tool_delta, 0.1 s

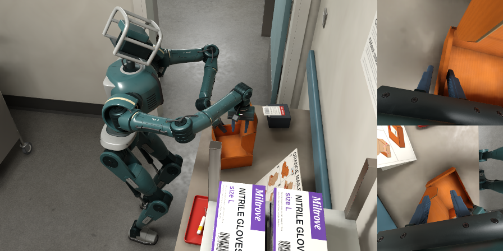R 195 1148 1234, -1 100 0, -99 -1 17, 44. L 147 1356 1469, 52 85 7, 15 -1 -99, 30. Base. Camera 1410, -2 67 74, 100 3 0

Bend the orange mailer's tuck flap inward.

R500500500 L501499510499500500499 B500500500
